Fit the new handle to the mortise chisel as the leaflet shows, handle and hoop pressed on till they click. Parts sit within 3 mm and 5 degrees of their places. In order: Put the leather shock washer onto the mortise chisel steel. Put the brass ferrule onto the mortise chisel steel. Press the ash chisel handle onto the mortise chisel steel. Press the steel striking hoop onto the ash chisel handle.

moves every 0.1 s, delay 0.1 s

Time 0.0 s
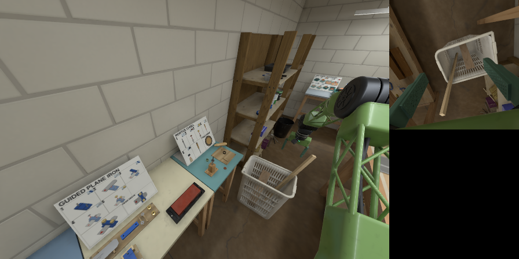C535 R676668419500600500427500568104e628536338 E543535

hold
B500500503
B500502512
B500503525
B500505538
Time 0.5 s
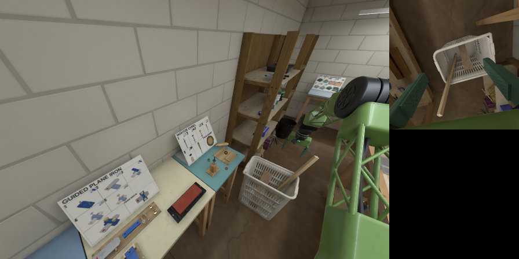C535 R676668419500600500427500568104e628536338 E543535

B500507549
B500508558
B501509566
B502510572
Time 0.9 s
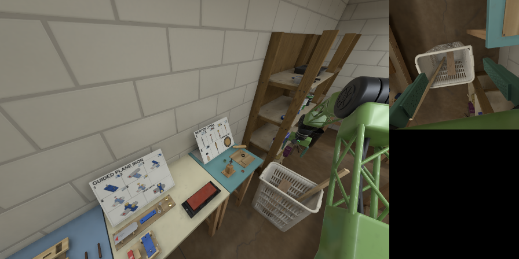C535 R676667419500600500427500568104e628536338 E543535

B502510576
B502510578
B503510578
B504510575
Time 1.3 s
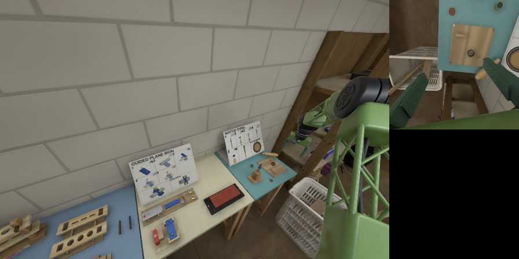C535 R676667419500600500427500568104e628536338 E543535

B504509571
B504508564
B504506555
B503505545
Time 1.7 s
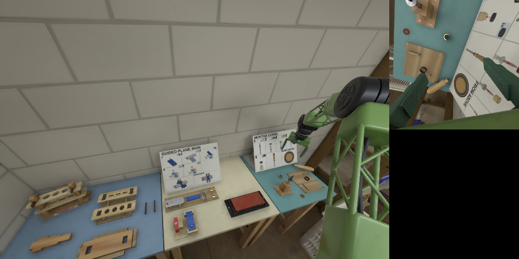C535 R676667419500600500427500568104e631536336 E543535

B502504535
B502502523
hold
hold
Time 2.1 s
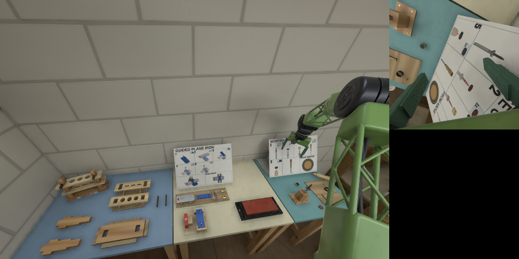C535 R676668419500600500427500568104e629536338 E543535

hold
hold
hold
hold
E499500
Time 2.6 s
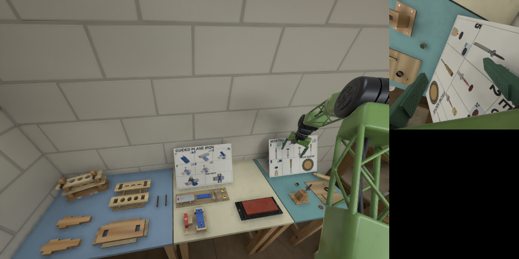C535 R676668419500600500427500568104e628536338 E543535

E485502
E458506
E423510
E392514
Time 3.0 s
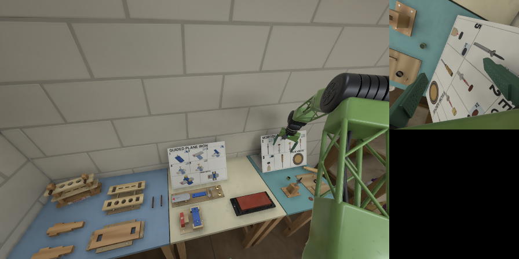C536 R657667434500600500421500561104e618536350 E538536

E372516
E366517
E376516
E400513
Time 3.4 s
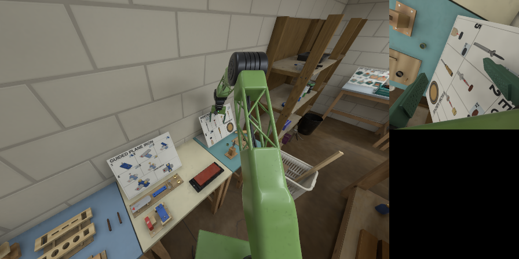C540 R516666487500600500400500506104e531535394 E503540

E436509
hold
hold
hold
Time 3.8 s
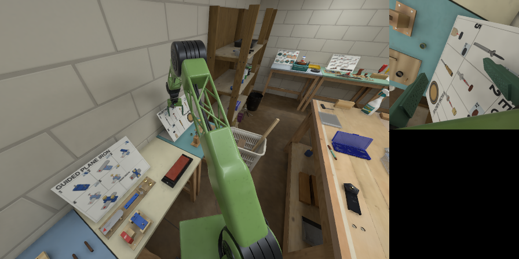C542 R461665484500600500401500484104e495534397 E491542

hold
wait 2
R505503499500499500460
R512507497500497500460
R523512495500494500460
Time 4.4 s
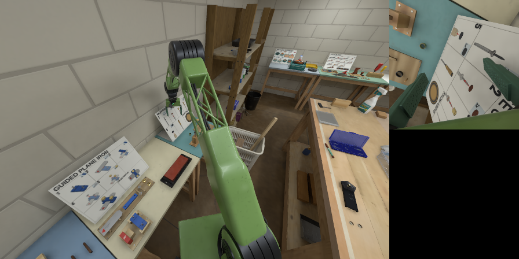C542 R460666483500600500402500483098e495534397 E491542

R532517492500491500460
R540521491500489500460
R543524490500489500470
R544525490500489500500
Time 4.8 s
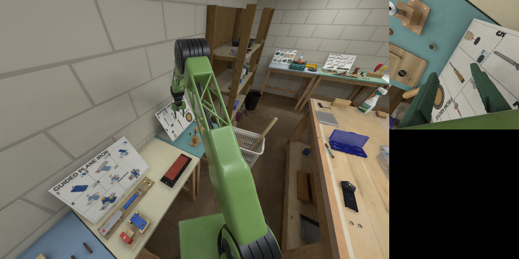C542 R472673480500600500404500471050e500533398 E491542

R544525490500488500500
R545525490500488500500
R544526489500488500500
R543527489500488500500
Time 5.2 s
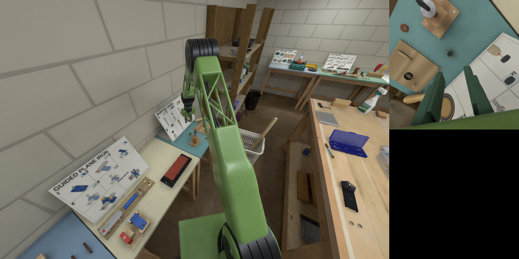C542 R491683476500600500411500455034e511533402 E491542

R542529490500488499500
R542530490500488499500
R541531490500488500500
R540531491500488500500
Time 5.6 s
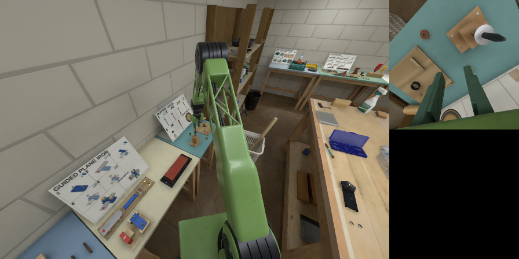C542 R512697471500600500422500438034e524539408 E491542

R539532491500488500500
R536530492500489500500
R531527492500491500500
R519522496500495499500
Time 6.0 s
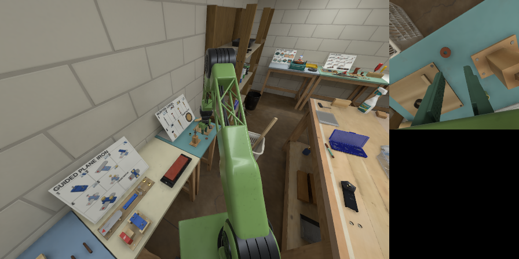C542 R526709468499600500432500427034e532544413 E491542

R508515498500498499500
R501508499
hold
hold
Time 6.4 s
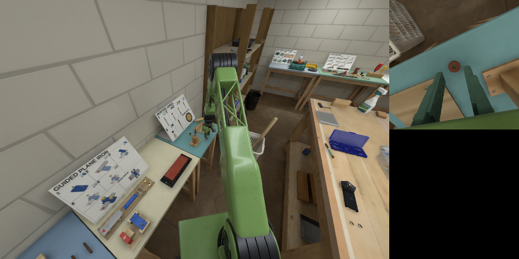C542 R531716466500600500436500423034e535549416 E491542

hold
R500503500
R500509500
R499515501
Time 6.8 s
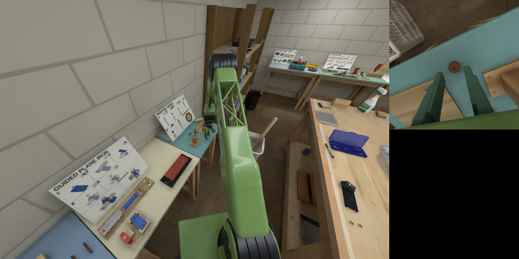C542 R531718466500600500436500423034e535550417 E491542

R499518501
R499516500
R500511500
R500504500
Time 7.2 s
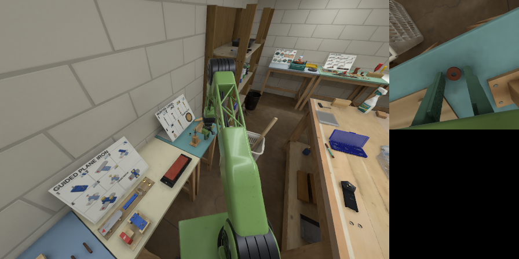C542 R531724467500600500436500423034e534555420 E491542

R500501500
R500501500500500500466
hold
hold
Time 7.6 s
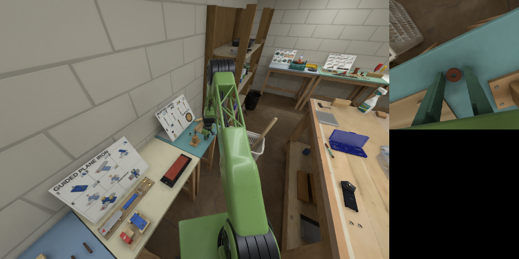C542 R531725467500600500436500423025e534556420 E491542

hold
hold
hold
hold
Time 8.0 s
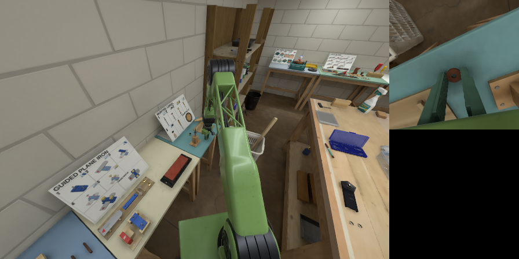C542 R531725467500600500436500423024e534556420 E491542

hold
R500493500
R499485500
R495471498500499500500
R491460496500498500500
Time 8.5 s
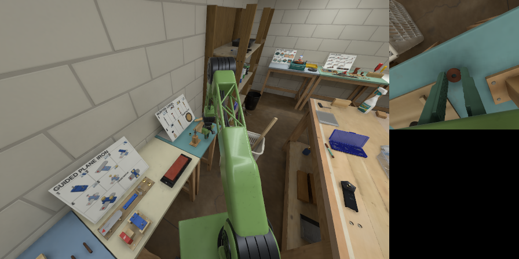C542 R530720466500600500436500423024e534553419 E491542

R486452493500496500500
R482450491499495500500
R479450491499495500500
R478450490500495500500
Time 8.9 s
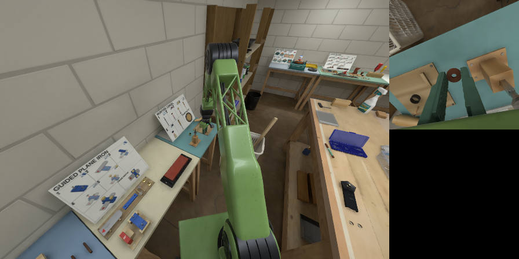C542 R523697463500600500441500419024e529534406 E491542

R477451489500495500500
R474455488499495500500
R468468486499495500500
R466481485500495500500
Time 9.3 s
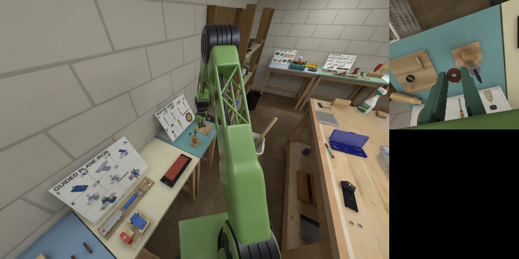C542 R511679458500600500448500415024e523520393 E491542

R474496489
R486504494
R496506498
R499502499
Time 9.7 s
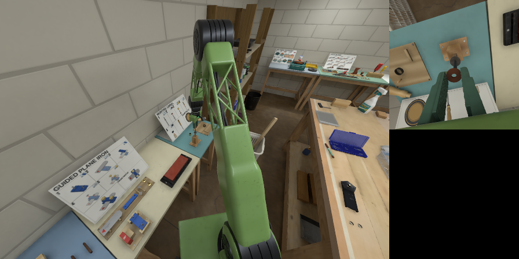C542 R504679454500600500450500414024e518519391 E491542

hold
hold
hold
hold
R499504500499500501500
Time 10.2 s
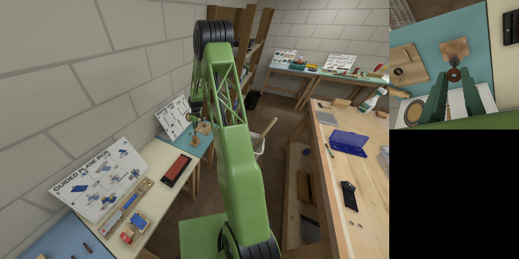C542 R504679454500600500450500414024e518519391 E491542

R499510500
R500518500
R500523500
R500525500
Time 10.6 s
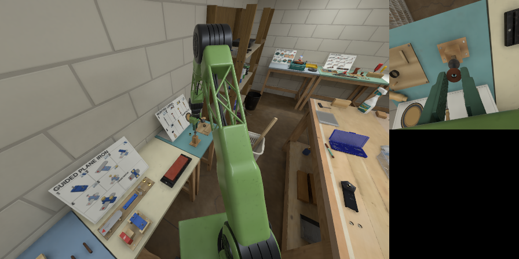C542 R504685454499600499450499414024e517524396 E491542

R500522500
R500515500
R500510500500500500514
hold
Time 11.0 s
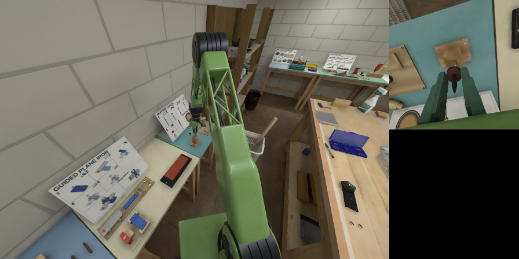C542 R504693454499600499450499414027e516529399 E491542

hold
R500500500
hold
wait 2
R500495500
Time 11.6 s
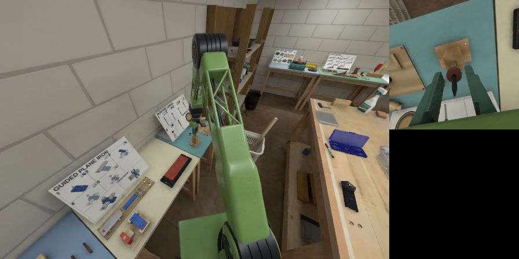C542 R504693454499600499450499414038e516529400 E491542

R499490502500499500500
R494491511500498500500
R489498522500496500500
R485513530500494500500
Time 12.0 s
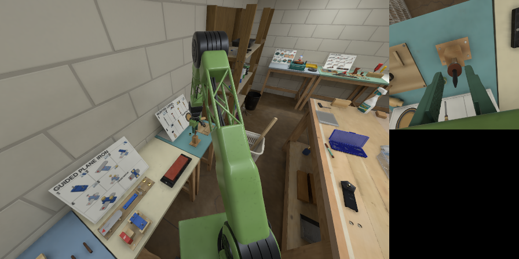C542 R502690458499600499452499413038e515529400 E491542

R483525532500493500500
R483534533501493500500
R484535532501494500500
R486532528501494500500
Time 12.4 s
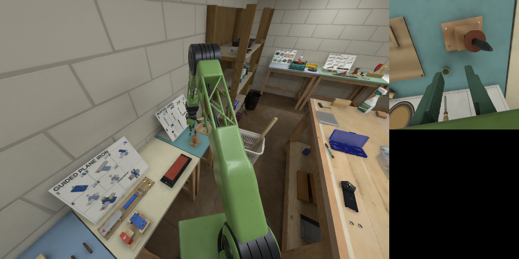C542 R496699469500600499460499409038e512540407 E491542

R489528524501495500500
R493522515501497500500
R497515506
hold
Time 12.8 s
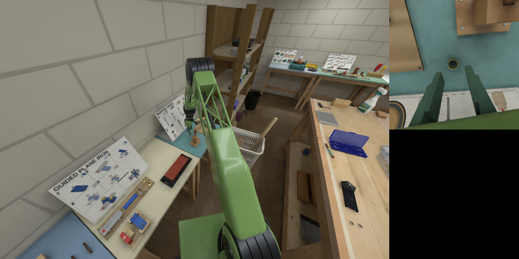C542 R491712479500600499466499406038e508555415 E491542

R500501500
hold
hold
R500505500
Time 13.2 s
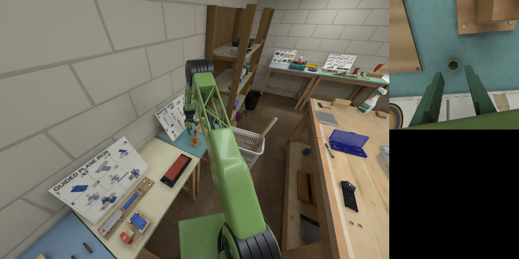C542 R491713480500600500466500406038e508555415 E491542

R501511500
R501519500
R501523500
R501520500
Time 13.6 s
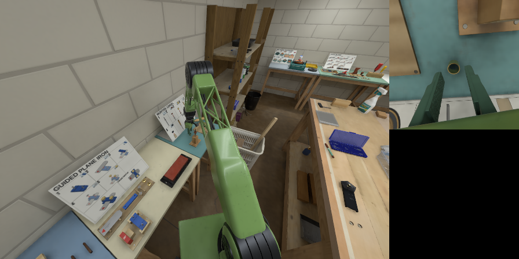C542 R491718480500600500466500406038e507560418 E491542

R500513501
R500506500
hold
hold
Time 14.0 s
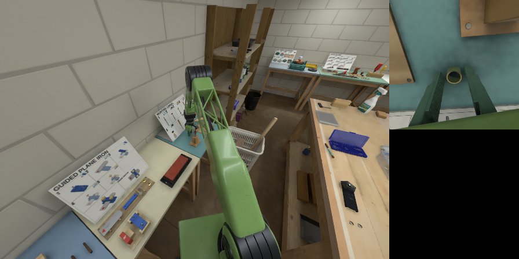C542 R491723480500600500466500406038e507563419 E491542

R500500500500500500462
hold
hold
hold
